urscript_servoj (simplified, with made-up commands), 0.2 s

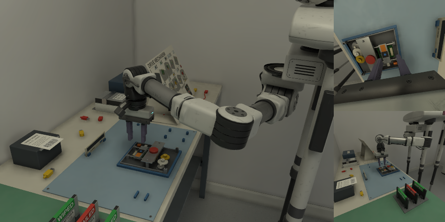R joints -83 95 82 107 83 96 58, 658 237 78, 1 -1 -100, 99 13 0, 39. Torso joints 600. Base. Camera 192 977 584, 39 -82 -42, -90 -44 3
servoj([-1.4544, 1.6518, 1.4378, 1.8631, 1.4518, 1.6673, 1.0168])
rq_move(166)
set_torso([0.600])
set_base([0.000, 0.000, 0.0000])

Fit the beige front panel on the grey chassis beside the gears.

servoj([-1.3012, 1.6636, 1.4623, 1.6411, 1.4718, 1.6631, 1.0867])
